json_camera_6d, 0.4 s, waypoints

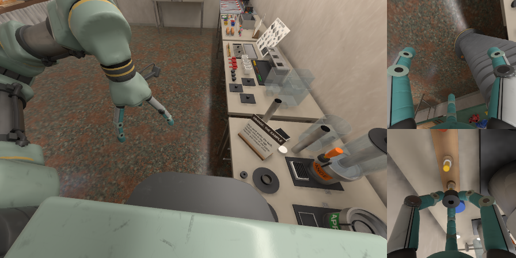R 768 428 462, 5 50 87, -63 -66 41, 29, tips 0 -25 146, 20 11 146, -18 10 147. L -152 -29 397, 0 59 81, 100 8 -6, 142, tips 0 82 147, 71 -41 147, -71 -41 147. Base. Camera 1525, 0 -59 -81
{"right": {"position": [0.768, 0.428, 0.462], "rotation": [-0.774, 0.567, -0.282, -0.632, -0.656, 0.413], "gripper": 0.029, "thumb": [0.000, -0.025, 0.146], "index": [0.020, 0.011, 0.146], "middle": [-0.018, 0.010, 0.147]}, "left": {"position": [-0.152, -0.029, 0.397], "rotation": [0.099, -0.803, 0.587, 0.995, 0.079, -0.060], "gripper": 0.142, "thumb": [0.000, 0.082, 0.147], "index": [0.071, -0.041, 0.147], "middle": [-0.071, -0.041, 0.147]}, "base": [0.000, 0.000, 0.000]}

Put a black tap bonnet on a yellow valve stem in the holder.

{"right": {"position": [0.768, 0.442, 0.481], "rotation": [-0.774, 0.567, -0.282, -0.631, -0.656, 0.413], "gripper": 0.014, "thumb": [0.000, -0.016, 0.143], "index": [0.010, 0.005, 0.142], "middle": [-0.009, 0.003, 0.142]}, "left": {"position": [-0.152, -0.029, 0.397], "rotation": [0.099, -0.802, 0.589, 0.995, 0.078, -0.061], "gripper": 0.142, "thumb": [0.000, 0.082, 0.147], "index": [0.071, -0.041, 0.147], "middle": [-0.071, -0.041, 0.147]}, "base": [0.000, 0.000, 0.000]}
